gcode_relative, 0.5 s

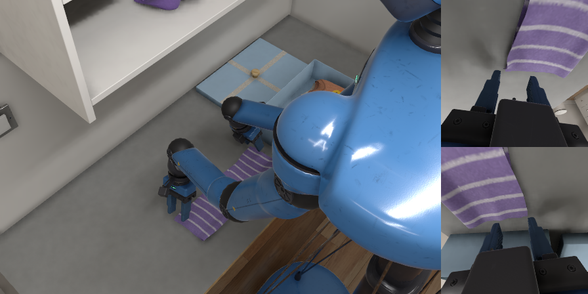R 470 -219 41, -19 -33 -92, 98 -8 -17, 44. L 481 152 41, -19 32 -93, -98 -5 18, 45. Base. Camera -82 649 1333, 39 -48 -79, -77 -64 1

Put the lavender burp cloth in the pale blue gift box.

T1 G91 G1 X-2.3 Y15.8 Z27.9 A6.7 B-4.4 C-5.8 S44.1
T2 G91 G1 X3.6 Y-3.4 Z28.3 A-7.4 B-2.1 C-6.7 S46.3
